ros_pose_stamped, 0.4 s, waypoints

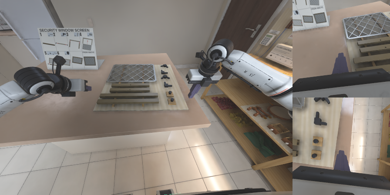R 522 -290 937, 17 -1 -98, -6 -100 -1, 0. L 590 272 971, 71 -5 -70, -7 -100 0, 0. Base. Head -5 45. Camera 151 -7 1315, 70 -6 -71, -9 -100 0
right_pose: {position: {x: 0.5224, y: -0.2901, z: 0.9368}, orientation: {x: 0.996, y: -0.032, z: 0.087, w: 0.000}}
right_gripper: {position: 0.0000}
left_pose: {position: {x: 0.5902, y: 0.2724, z: 0.9713}, orientation: {x: 0.921, y: -0.031, z: 0.387, w: 0.013}}
left_gripper: {position: 0.0000}
base: {forward: 0.0000, left: 0.0000, turn_left: 0.000}
head: {pan: -0.087, tilt: 0.786}

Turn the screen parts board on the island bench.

right_pose: {position: {x: 0.5225, y: -0.2892, z: 0.9307}, orientation: {x: 0.996, y: -0.033, z: 0.087, w: 0.000}}
right_gripper: {position: 0.0001}
left_pose: {position: {x: 0.5903, y: 0.2700, z: 0.9618}, orientation: {x: 0.922, y: -0.031, z: 0.387, w: 0.013}}
left_gripper: {position: 0.0001}
base: {forward: 0.0001, left: 0.0000, turn_left: 0.000}
head: {pan: -0.084, tilt: 0.786}
